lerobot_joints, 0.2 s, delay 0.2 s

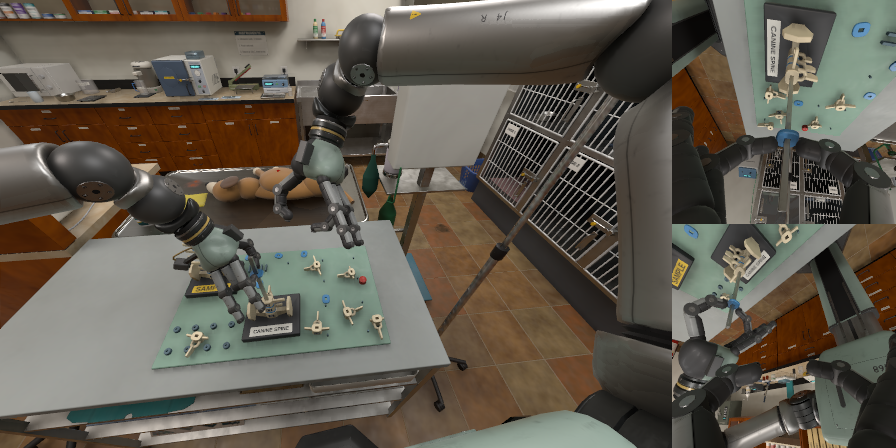R joints 132 24 -116 96 -48 71 -45, 434 -4 369, -47 40 -79, -66 -75 1, 42, tips 0 -31 129, 23 102 129, 0 29 130, -23 102 129. L joints 118 49 -110 120 -55 27 -13, 457 104 221, -6 -46 -88, 100 -4 -5, 16, tips 0 21 129, 23 -94 136, 0 -14 131, -23 -89 139. Torso joints 781. Base. Camera 138 -14 635, 73 -14 -67, -18 -98 0
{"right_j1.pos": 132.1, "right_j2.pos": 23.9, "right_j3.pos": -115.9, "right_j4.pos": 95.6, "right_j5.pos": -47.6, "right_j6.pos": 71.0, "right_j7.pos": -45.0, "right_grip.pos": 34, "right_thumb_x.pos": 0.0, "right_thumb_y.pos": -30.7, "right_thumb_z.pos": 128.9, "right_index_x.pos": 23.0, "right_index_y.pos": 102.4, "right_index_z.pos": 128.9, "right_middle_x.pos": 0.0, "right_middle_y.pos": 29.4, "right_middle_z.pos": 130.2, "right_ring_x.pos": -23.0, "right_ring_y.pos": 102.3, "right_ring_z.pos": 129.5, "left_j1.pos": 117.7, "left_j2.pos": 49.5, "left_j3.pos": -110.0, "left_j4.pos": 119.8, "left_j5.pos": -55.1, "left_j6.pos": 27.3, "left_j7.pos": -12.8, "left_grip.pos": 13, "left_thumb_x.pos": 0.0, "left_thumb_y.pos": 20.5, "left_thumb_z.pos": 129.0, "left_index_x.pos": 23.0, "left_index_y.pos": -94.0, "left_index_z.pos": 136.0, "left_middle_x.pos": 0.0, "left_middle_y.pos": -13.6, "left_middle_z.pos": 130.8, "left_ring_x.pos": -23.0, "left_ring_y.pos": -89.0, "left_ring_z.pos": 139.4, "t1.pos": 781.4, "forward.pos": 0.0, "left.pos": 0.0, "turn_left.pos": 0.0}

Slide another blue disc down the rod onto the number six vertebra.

{"right_j1.pos": 132.1, "right_j2.pos": 24.0, "right_j3.pos": -115.9, "right_j4.pos": 95.7, "right_j5.pos": -47.6, "right_j6.pos": 70.9, "right_j7.pos": -45.0, "right_grip.pos": 34, "right_thumb_x.pos": 0.0, "right_thumb_y.pos": -30.8, "right_thumb_z.pos": 129.0, "right_index_x.pos": 23.0, "right_index_y.pos": 102.5, "right_index_z.pos": 128.9, "right_middle_x.pos": 0.0, "right_middle_y.pos": 29.4, "right_middle_z.pos": 130.1, "right_ring_x.pos": -23.0, "right_ring_y.pos": 102.4, "right_ring_z.pos": 129.3, "left_j1.pos": 108.0, "left_j2.pos": 51.0, "left_j3.pos": -115.2, "left_j4.pos": 119.1, "left_j5.pos": -46.6, "left_j6.pos": 18.8, "left_j7.pos": -19.4, "left_grip.pos": 1, "left_thumb_x.pos": 0.0, "left_thumb_y.pos": 18.3, "left_thumb_z.pos": 127.9, "left_index_x.pos": 23.0, "left_index_y.pos": -90.0, "left_index_z.pos": 138.0, "left_middle_x.pos": 0.0, "left_middle_y.pos": -8.9, "left_middle_z.pos": 128.5, "left_ring_x.pos": -23.0, "left_ring_y.pos": -90.6, "left_ring_z.pos": 138.6, "t1.pos": 781.7, "forward.pos": 0.0, "left.pos": 0.0, "turn_left.pos": 0.0}
